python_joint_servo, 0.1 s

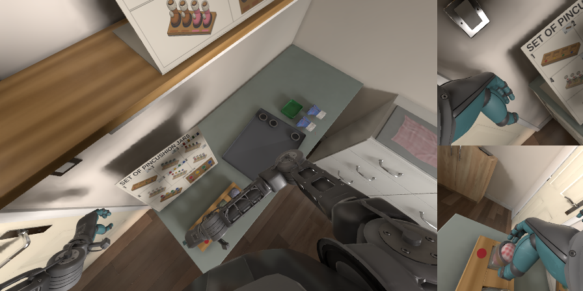R joints 40 16 -110 111 26 -46 9, 109 118 85, 1 0 -100, -20 98 -1, 66, tips 15 6 124, 24 87 125, 6 87 126, -10 40 66. L joints -23 118 -41 138 -12 -45 134, 296 428 209, 0 2 -100, -96 -28 -1, 29, tips 15 -25 124, 24 -69 125, 6 -69 126, -10 -40 66. Torso joints 613. Base. Head -19 69. Camera 213 -18 871, 34 -12 -93, -33 -94 0
right.servo_j([0.692, 0.288, -1.926, 1.939, 0.449, -0.805, 0.164])
right.gripper.move(0.066)
right.move_thumb(0.015, 0.006, 0.124)
right.move_index(0.024, 0.087, 0.125)
right.move_middle(0.006, 0.087, 0.126)
right.move_ring(-0.010, 0.040, 0.066)
left.servo_j([-0.397, 2.052, -0.716, 2.410, -0.214, -0.778, 2.339])
left.gripper.move(0.029)
left.move_thumb(0.015, -0.025, 0.124)
left.move_index(0.024, -0.069, 0.125)
left.move_middle(0.006, -0.069, 0.126)
left.move_ring(-0.010, -0.040, 0.066)
torso.move(0.613)
base.move(0.000, 0.000, 0.000)
head.move(-0.335, 1.199)

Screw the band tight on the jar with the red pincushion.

right.servo_j([0.932, 0.158, -2.065, 1.854, 0.908, -0.659, -0.231])
right.move_index(0.024, 0.088, 0.125)
right.move_middle(0.006, 0.088, 0.126)
left.servo_j([-0.396, 2.054, -0.716, 2.410, -0.214, -0.777, 2.339])
left.move_index(0.023, -0.069, 0.126)
head.move(-0.334, 1.199)
